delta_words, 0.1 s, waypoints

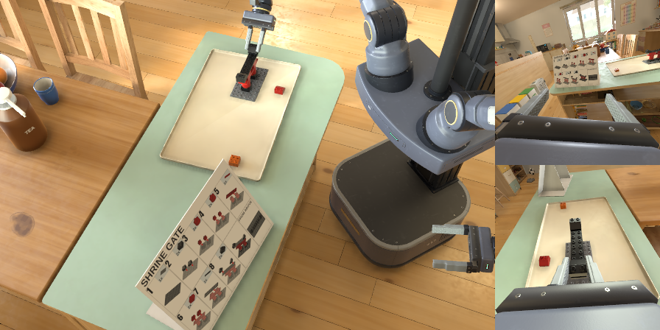R -76 1374 1414, -26 60 -75, -94 0 33, 31. L 379 1234 561, -97 16 18, 23 33 92, 110. Base. Camera 2220, -6 83 55, 100 7 0

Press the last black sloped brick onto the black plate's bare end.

R down 4 close 31 L right 0 B500500500
